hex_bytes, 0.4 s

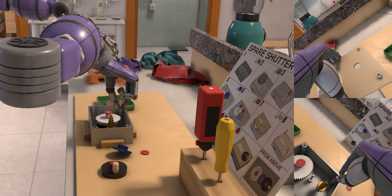R -58 331 870, 0 100 1, 91 -1 42, 0, tips 15 39 125, 16 55 125, 6 44 74, -10 40 66. L -173 313 1327, 12 99 -2, -98 11 -19, 96, tips 15 16 120, 21 -112 120, 5 -112 121, -12 -112 119. Base. Camera 445, 1 33 94, 100 -3 0

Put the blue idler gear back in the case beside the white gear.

70B788816727958AF3A4B7FD6EE8027FD91D800800800800800800800800800800800800800000800800800800800800800800800800800800800800800
